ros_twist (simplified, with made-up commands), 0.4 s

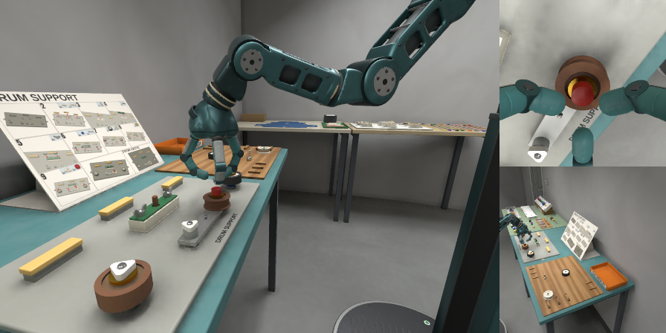R 539 311 71, 0 0 -100, -99 -12 0, 31, tips 0 -25 136, 21 12 137, -21 12 137. Base. Camera 310 720 234, 34 -90 -28, -94 -35 -1

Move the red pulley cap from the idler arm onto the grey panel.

twist: {linear: {x: -0.002, y: -0.002, z: -0.023}, angular: {x: 0.00, y: 0.00, z: 0.00}}
gripper: {position: 0.032}
thumb: {thumb_x: 0.000, thumb_y: 0.000, thumb_z: 0.000}
index: {index_x: 0.000, index_y: 0.000, index_z: 0.000}
middle: {middle_x: 0.000, middle_y: 0.000, middle_z: 0.000}
cmd_vel: {linear: {x: 0.000, y: 0.000}, angular: {z: 0.000}}
